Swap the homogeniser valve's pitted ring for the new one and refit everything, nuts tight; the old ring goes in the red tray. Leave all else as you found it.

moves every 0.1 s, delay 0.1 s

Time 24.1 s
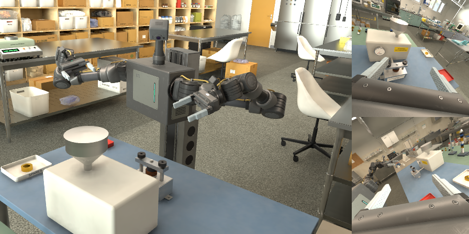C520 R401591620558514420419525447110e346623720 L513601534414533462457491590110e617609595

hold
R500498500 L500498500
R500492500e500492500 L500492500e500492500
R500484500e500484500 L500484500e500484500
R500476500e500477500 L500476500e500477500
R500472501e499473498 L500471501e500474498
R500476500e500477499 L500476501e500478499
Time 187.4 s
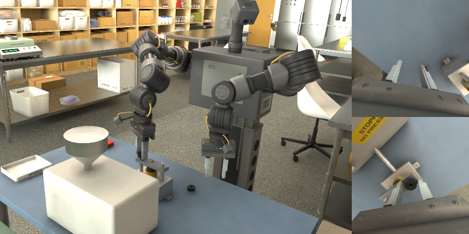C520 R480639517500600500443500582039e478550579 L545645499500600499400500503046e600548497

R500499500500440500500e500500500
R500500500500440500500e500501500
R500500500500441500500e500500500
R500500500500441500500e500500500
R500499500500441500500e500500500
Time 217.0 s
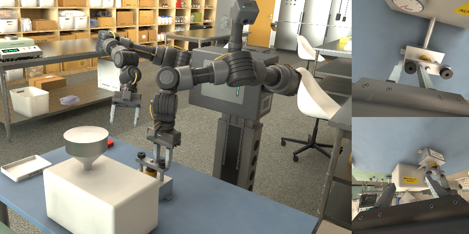C520 R459621548498568427600508504080e425558649 L499638503500600500415500552038e558555518

L500499500500441500500e501500500
L500500500500440500500e500499501
L500500500501440501500e501499499
L500500500501440501500e501500499
L501499499500441500500e501501499
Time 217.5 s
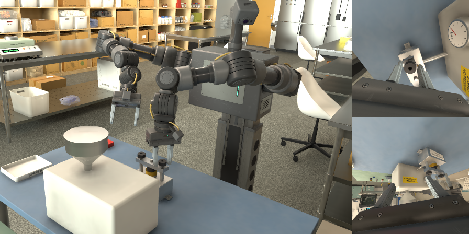C520 R459621548498568427600508504080e425558649 L499638503499600500410499456038e558555518

L501499500500440500500e498500501
L500499500500440500500e499499501
L500500501501440500500e501500500
L500500500501440500500e500501500
L500500500500441500500e501501500
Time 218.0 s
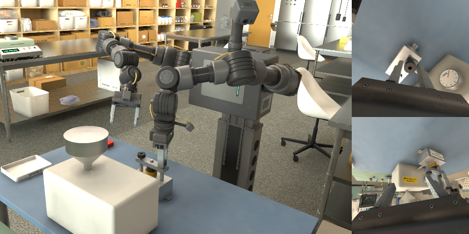C520 R459621549498568427600508504080e425558649 L499638503500600500489500401038e558554518

L500500500500440500500e501500500
L500500500500441500500e501500500
L500500500501440501500
L500499500500440501500e500507497
L501500500501444500500
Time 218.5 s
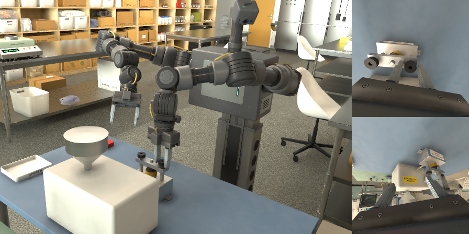C520 R459620549498568427600508504080e425558649 L499638503499600500579501438038e558555518

L501500500500464500500
L500500501500484500500
hold
L500500500500500500481
hold
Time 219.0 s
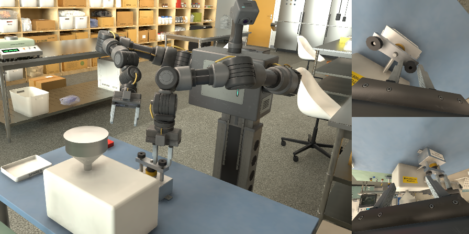C520 R459621548498568427600508504080e425558649 L499638503499600500597500477038e558558517

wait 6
L500500499
hold
hold
L500500499500522500500e500493502
L500500499500545500500
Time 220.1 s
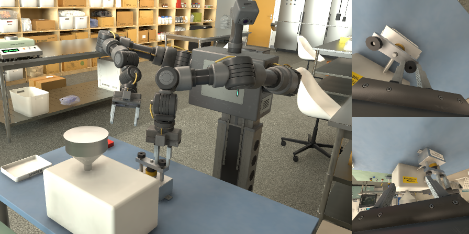C520 R459621549498568427600508504080e425558649 L499638503499600500597500475029e558558517

L500500499500559500500
L500500499499561500500
L500500499499560500500e500486505
L500500499499559500500
L500500499499560500500
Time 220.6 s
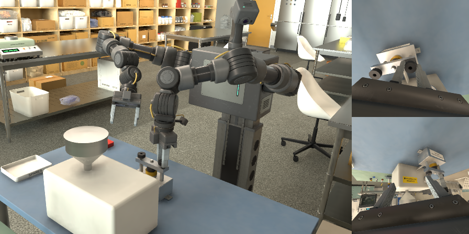C520 R459620549498568427600508504080e425558649 L499638503499600500535500406029e558553519

L500500498499560500500e499493504
L500500498499559500500e499498502
L500500498499559500500
L500500498499560500500e500499501
L500500498498561500500e500500500
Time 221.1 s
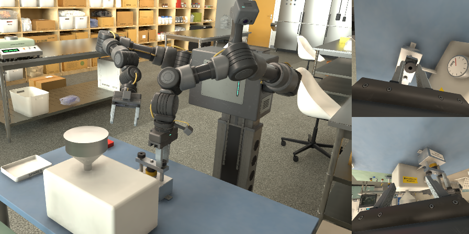C520 R459620549498568427600508504080e425558649 L499638504500600501440500420029e558549520

L500500498498560500500e501501499
L500500498499560501500
L500500498499560501500e501499499
L500500498499560501500e501501498
L500500498499559501500
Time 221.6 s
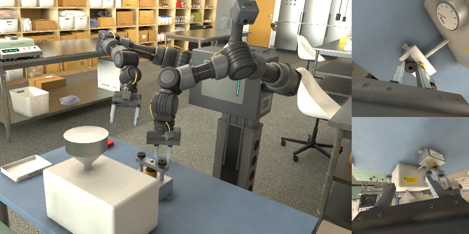C520 R459620549498568427600508504080e425558649 L499638504500600500401500510029e558549521

L500500498499559501500e501499499
L500500498499559501500e501501498
L500500498499559501500e502501497
L500500498499560501500e501501498
L499500498499559501500
